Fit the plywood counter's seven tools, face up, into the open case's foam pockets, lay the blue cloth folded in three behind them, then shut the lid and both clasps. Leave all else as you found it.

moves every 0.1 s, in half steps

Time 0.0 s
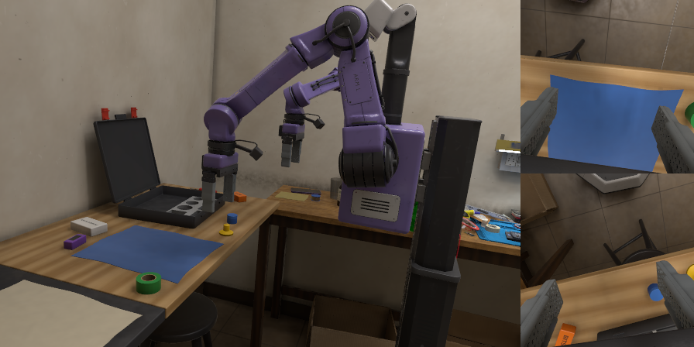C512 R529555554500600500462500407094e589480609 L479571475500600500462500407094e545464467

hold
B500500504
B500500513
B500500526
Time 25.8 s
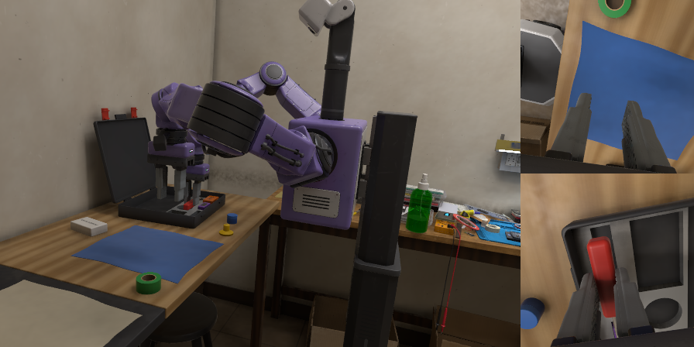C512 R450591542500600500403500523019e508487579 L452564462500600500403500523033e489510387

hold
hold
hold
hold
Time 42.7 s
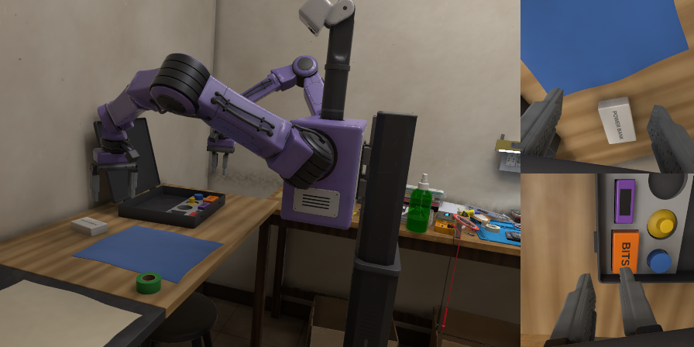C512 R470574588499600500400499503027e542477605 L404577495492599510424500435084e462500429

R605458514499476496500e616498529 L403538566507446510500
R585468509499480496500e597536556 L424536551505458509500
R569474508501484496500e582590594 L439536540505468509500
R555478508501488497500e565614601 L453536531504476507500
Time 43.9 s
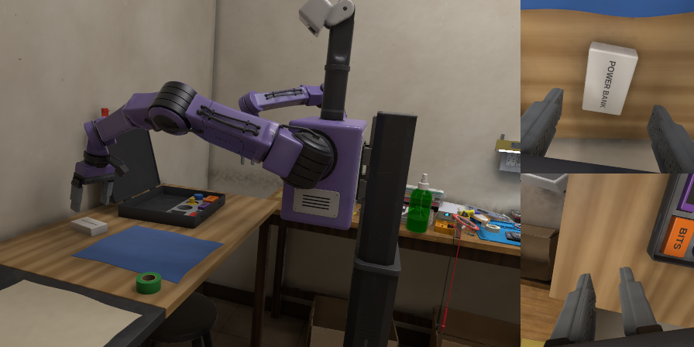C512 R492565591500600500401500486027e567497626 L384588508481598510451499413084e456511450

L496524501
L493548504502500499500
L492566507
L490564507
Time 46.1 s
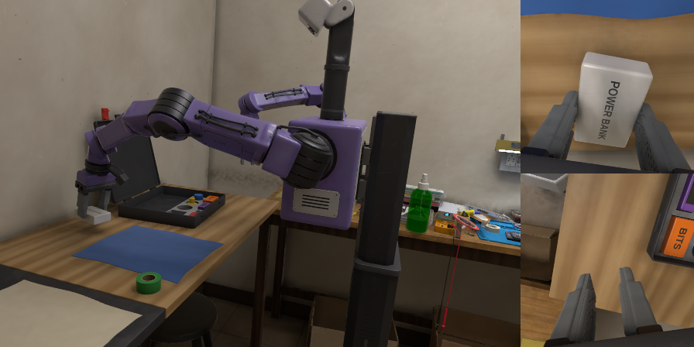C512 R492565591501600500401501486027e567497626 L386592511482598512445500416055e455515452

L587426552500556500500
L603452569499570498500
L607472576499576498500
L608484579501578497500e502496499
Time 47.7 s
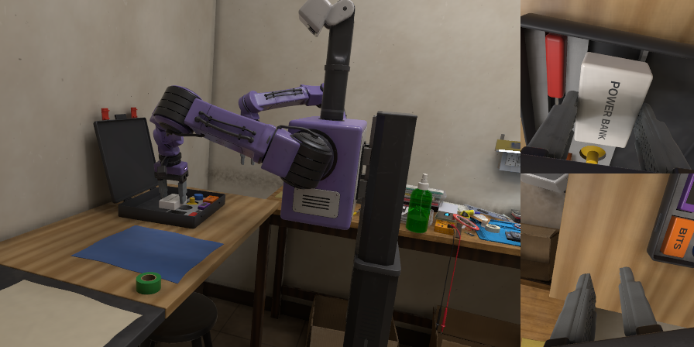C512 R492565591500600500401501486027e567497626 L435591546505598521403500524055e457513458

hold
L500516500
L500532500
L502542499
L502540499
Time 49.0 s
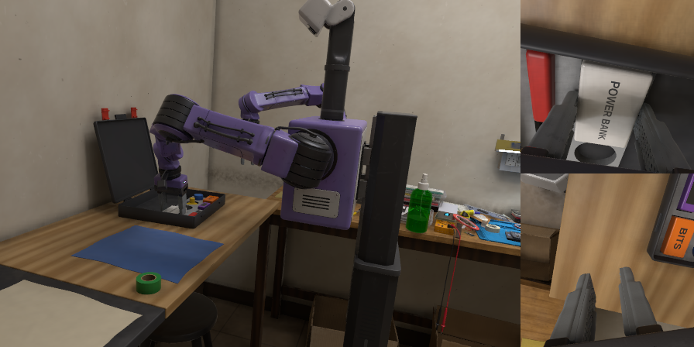C512 R492565591500600500401501486027e567497626 L435601547505598521403500523055e456517460

L500500500500500500508
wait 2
L500496500
L500476500e500494492
L500452494
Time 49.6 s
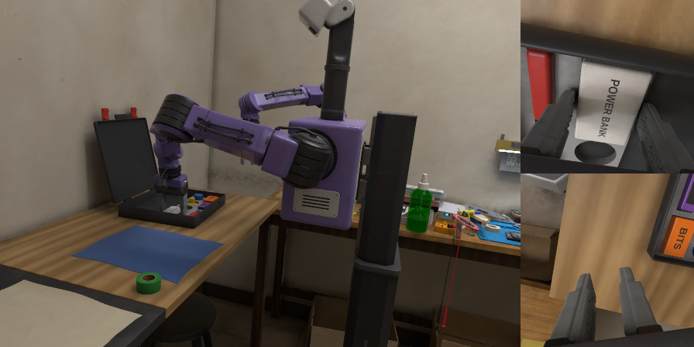C512 R492565591501600500401501486027e567497626 L435600547505598521403500523063e456517460

L503426468
L507414435
L510426398e507448395
L513448372e513460372
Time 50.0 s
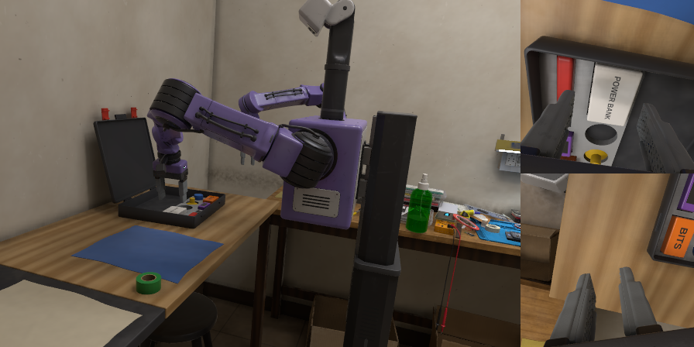C512 R492565591501600500401501486027e567497626 L436587537504598521403499523063e457508448

L514474357e518478362
L513486352e528490359
L514494351e536504361
L514496351e547514362
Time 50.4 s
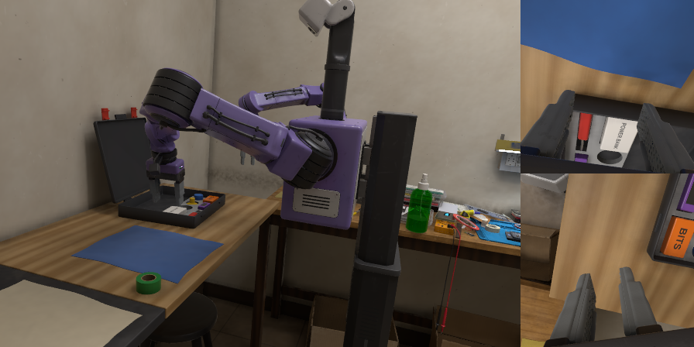C512 R492565591501600500401501486027e567497626 L439583511504598521403499523063e462506423

L516496350e558524365
L514496351497500499500e568536370
L514498351e578550375
L514498351e589564382
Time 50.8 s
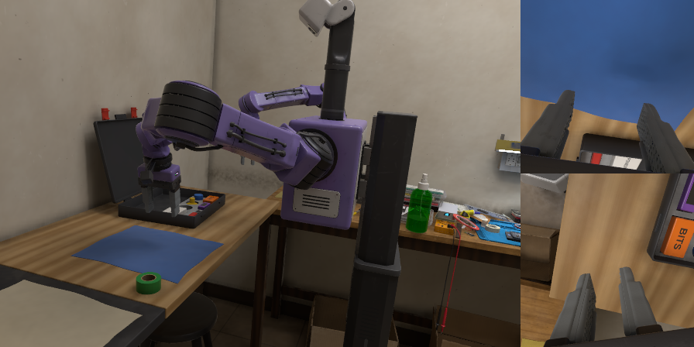C512 R492565591500600500401500486027e567497626 L441582488504598521403499523063e474512398

L514498351e598582392
L516498350
L517502352
L516506355
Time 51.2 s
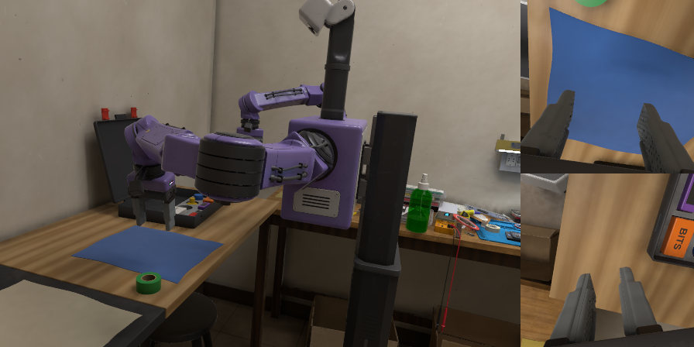C512 R492565591500600500401500486027e567497626 L444581458504598522403499523063e494529380

L514516362
L514524376
L510532411
L509536447
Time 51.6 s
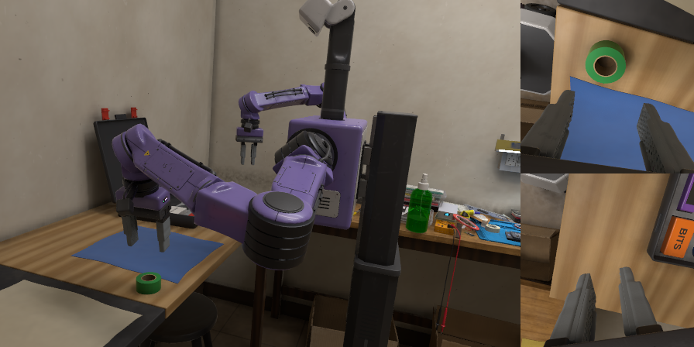C512 R492565591500600500401500486027e567497626 L447584436504598522403499523063e511548376

L505528475
hold
L499504498497500499500
hold
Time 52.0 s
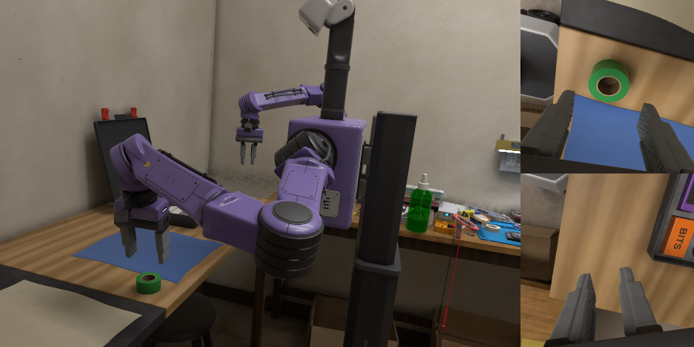C512 R492565591500600500401501486027e567497626 L447588433505598520403500523063e513550376

hold
L501524504500500500517
L502546508
L503564510
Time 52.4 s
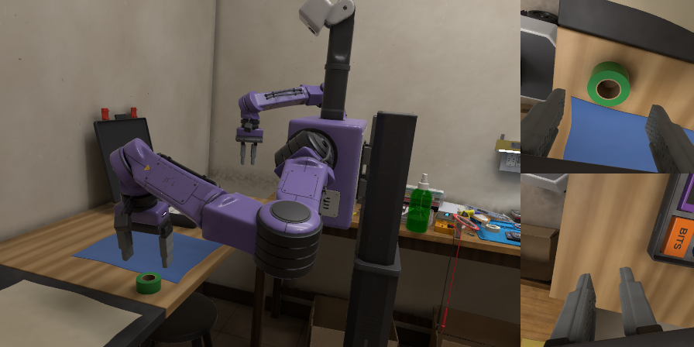C512 R492565591500600500401501486027e567497626 L447590433505598520403500523080e513550376

L501562510
L500552508
L500538506
L501522504
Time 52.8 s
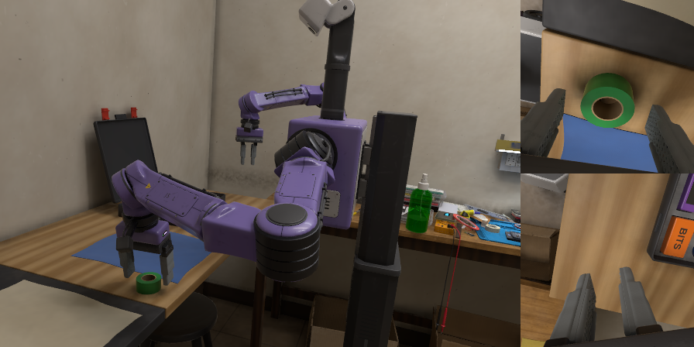C512 R492565591500600500401501486027e567497626 L448601435506598520403501523080e513551376

hold
hold
hold
L500498500500500500460
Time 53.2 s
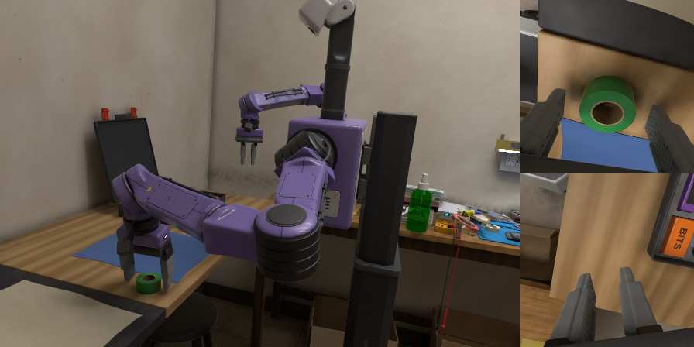C512 R492565591500600500401501486027e567497626 L448603435505598520403500523080e514551376

L500500500500500500460
L500500500500500500460
L500500500500500500490
L500496500500500500490
L499478498500500500490
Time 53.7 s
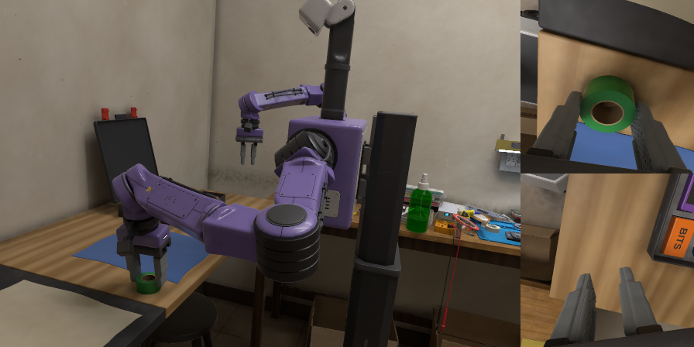C512 R492565591500600500401501486027e567497626 L448603435505598520403500523050e514551376

L497454499
L497426518e479480498
L496408547
L494420588
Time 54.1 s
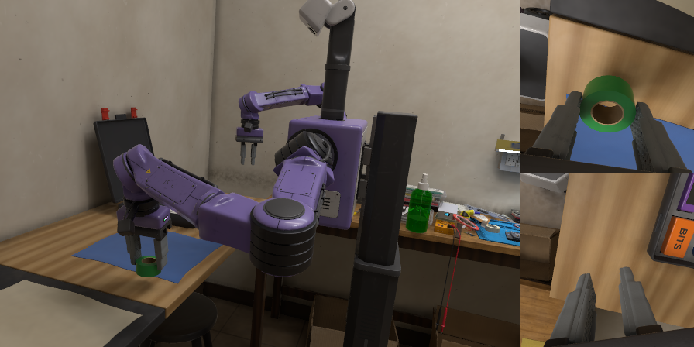C512 R492565591500600500401501486027e567497626 L447591438505598520403500523050e510548376

L494444617500500500500
L494472636
L496486642
L496494644
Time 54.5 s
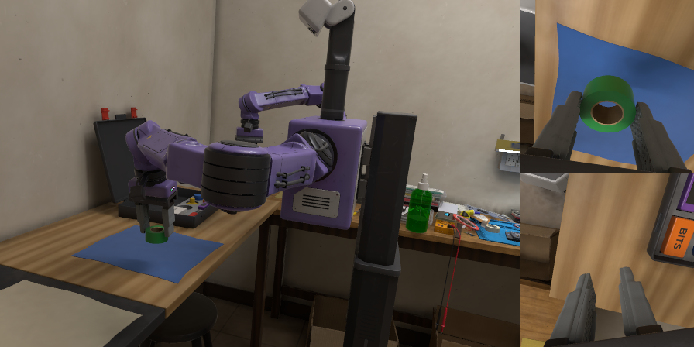C512 R492565591501600500401501486027e567497626 L446584460505598519403501523050e491526381

L495496644
L495498644e407414611
L495498644e417434618
L495498646e425452624
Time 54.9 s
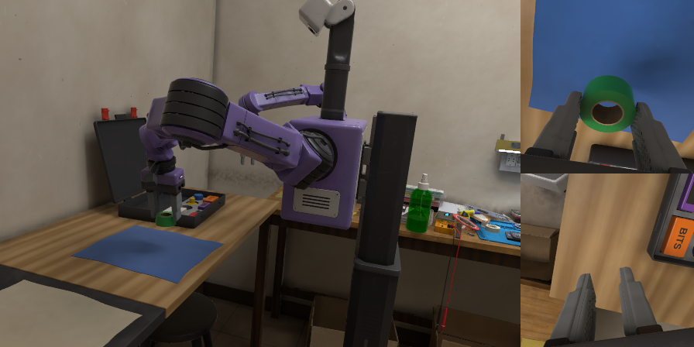C512 R492565591501600500401501486027e567497626 L444583486505598519403501523050e473508401

L495498646e436464631
L495498646e447476632
L495498646e457486633
L493496645e466496632
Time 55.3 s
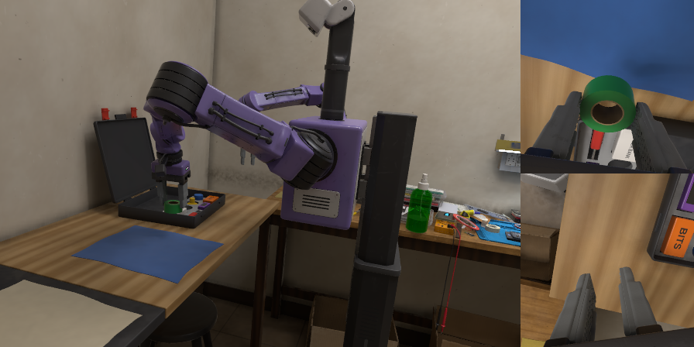C512 R492565591501600500401501486027e567497626 L443583509505598519403501523050e462503425

L493496645
L493498645
L495500646
L495504644e502530634
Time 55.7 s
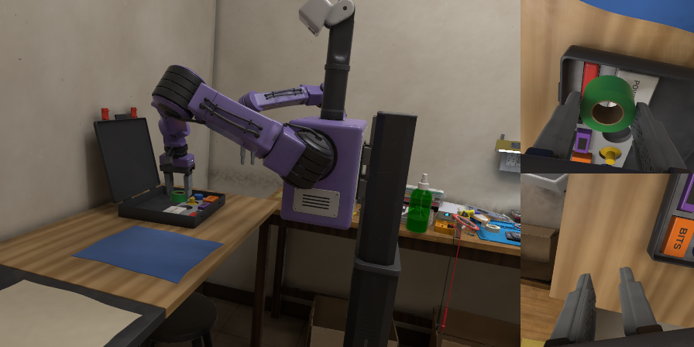C512 R492565591501600500401501486027e567497626 L442582538506598519403501523050e459503450

L494508642503500503500e510542633
L493520632e517552622
L494530615
L494538581
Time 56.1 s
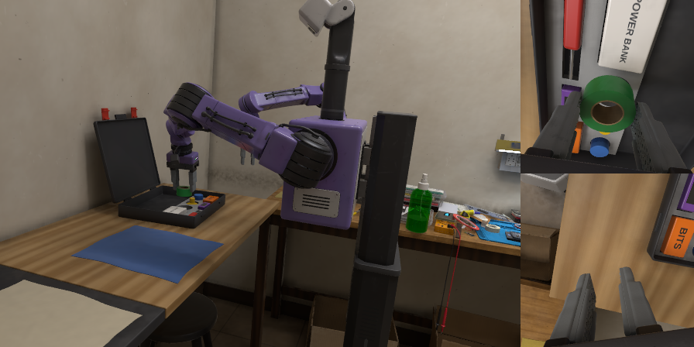C512 R492565591501600500401501486027e567497626 L441585562505598519403501524050e461512473

L496538547
L495526518
hold
hold
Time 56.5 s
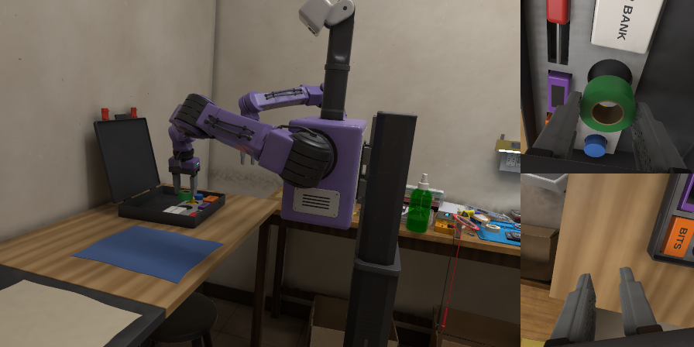C512 R492565591500600500401501486027e567497626 L441590569504598520403500523050e463517480

hold
hold
L500518500
L500536500
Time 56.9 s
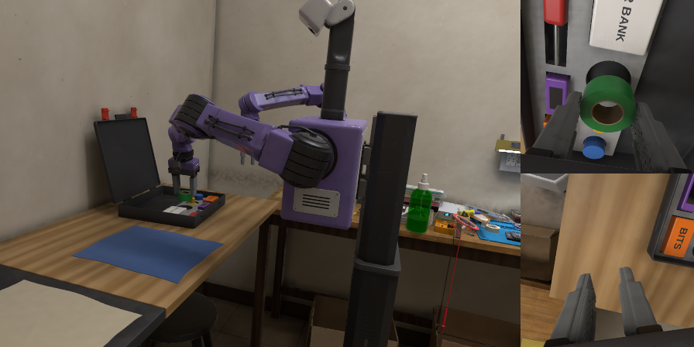C512 R492565591500600500401500486027e567497626 L441592568504598520403499523050e463517480

L501546502
L499542503
L500532500
L500526500
